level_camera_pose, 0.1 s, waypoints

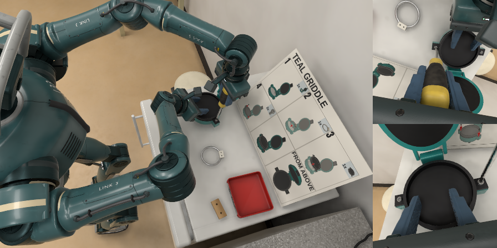R 87 834 479, 62 69 38, 52 0 -85, 46. L 151 692 428, 0 100 0, -42 0 91, 29. Base. Camera 1743, 4 90 43, 100 -4 0
R522708370562569538552500415046 L538673357500600500458500591029 B500500500

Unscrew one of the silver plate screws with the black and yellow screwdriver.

R522711369561571537552500414046 L538674356500600500509500600000
